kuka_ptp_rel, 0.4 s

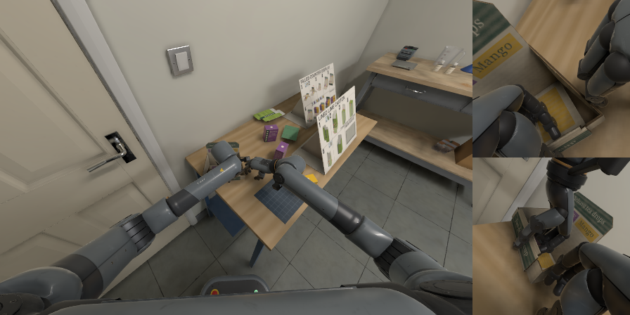R joints 14 40 -35 106 52 -41 -15, 557 -99 27, 17 19 -97, 61 75 26, 29, tips 17 25 124, 26 73 126, 6 68 124, -14 68 121. L joints 34 15 -48 86 19 -84 59, 562 10 14, -29 -4 -96, -96 -7 29, 6, tips 14 -25 124, 24 -51 119, 6 -43 71, -13 -41 63. Torso joints 686. Base. Camera 127 -3 639, 66 -3 -75, -4 -100 0

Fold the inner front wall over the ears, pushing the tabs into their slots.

R: PTP_REL {A1 0.22, A2 -0.05, A3 -0.04, A4 -0.34, A5 0.30, A6 0.02, A7 -0.18}
R: GRIP(26.5)
R: SET_index({index_x -0.4, index_y -4.0, index_z -0.5})
L: PTP_REL {A1 -0.13, A2 -0.33, A3 -0.37, A4 -1.52, A5 -0.20, A6 1.34, A7 -0.06}
L: GRIP(2.3)
L: SET_thumb({thumb_x -0.8, thumb_y -0.4, thumb_z 0.9})
L: SET_index({index_x 0.0, index_y -0.2, index_z 0.8})
L: SET_middle({middle_x 0.0, middle_y -1.3, middle_z 0.0})
L: SET_ring({ring_x -0.1, ring_y -1.1, ring_z -0.2})
